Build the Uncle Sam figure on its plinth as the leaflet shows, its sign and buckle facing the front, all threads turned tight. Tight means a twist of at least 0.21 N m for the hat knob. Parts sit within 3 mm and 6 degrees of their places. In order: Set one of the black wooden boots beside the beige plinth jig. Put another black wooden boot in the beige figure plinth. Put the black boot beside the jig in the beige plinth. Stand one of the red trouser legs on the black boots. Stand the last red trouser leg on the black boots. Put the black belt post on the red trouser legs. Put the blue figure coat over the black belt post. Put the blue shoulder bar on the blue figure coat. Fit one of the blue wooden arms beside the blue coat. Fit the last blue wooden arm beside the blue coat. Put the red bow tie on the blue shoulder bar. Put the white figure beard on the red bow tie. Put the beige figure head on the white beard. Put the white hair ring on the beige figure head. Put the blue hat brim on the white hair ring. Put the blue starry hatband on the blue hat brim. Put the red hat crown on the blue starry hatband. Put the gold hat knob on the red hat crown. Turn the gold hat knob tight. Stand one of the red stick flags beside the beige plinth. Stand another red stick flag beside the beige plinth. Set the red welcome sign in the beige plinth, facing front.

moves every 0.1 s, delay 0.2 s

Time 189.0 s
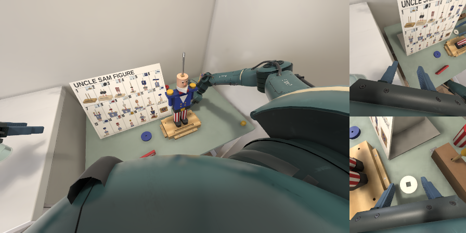C551 R514641382444582492484499599069e579557332 L393579297511583555598500481052e373534192 E471552

R499503500
hold
hold
R500500500500500500460
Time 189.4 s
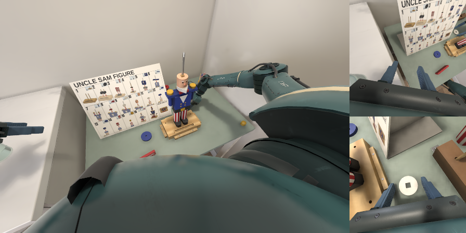C551 R514644382444582492484499599069e578558332 L394579297511583555598500481052e373534192 E471552

R500500500500500500460
R500500500500500500460
R500500500500500500460
R501500500500500500460
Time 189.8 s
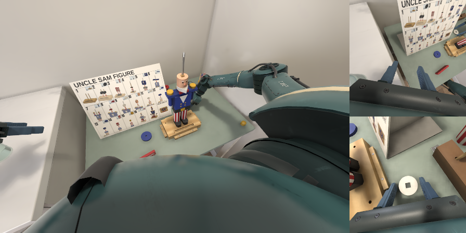C551 R514644382444582492484499599056e578559332 L393579297511583555598500481052e373534192 E471552

R501500500500500500490
R500500500500501500490
R500500500500500500490
R500500500500500500500
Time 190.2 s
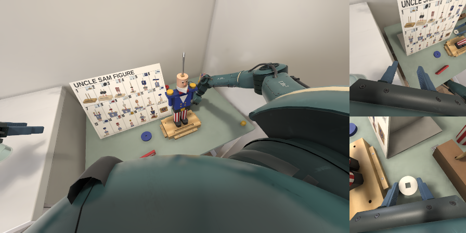C551 R514644382444582492484499599048e578559332 L393579297511583555598500481052e373534192 E471552

hold
hold
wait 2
R500491500
R500481500
